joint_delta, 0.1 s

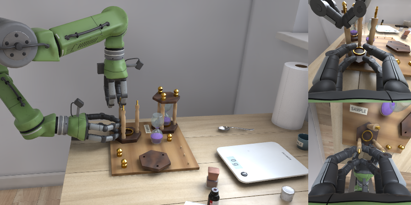R joints -41 0 69 30 138 123 -103, 440 114 126, 0 0 -100, 20 -98 0, 8, tips 18 -12 146, 18 11 146, -18 5 145, -18 -5 145. L joints -51 -30 16 81 68 66 4, 437 85 49, 98 11 -17, 11 -99 1, 13, tips 18 15 146, 18 -15 146, -18 -15 147, -18 15 147. Torso joints 725. Base. Camera 414 -733 506, 16 90 -41, 99 -16 4

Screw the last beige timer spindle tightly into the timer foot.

R493527449537488521754492t500510496i500483492m500486493r500514493 L505502496493506492507501i500499501m500497501r500500500 B500500500
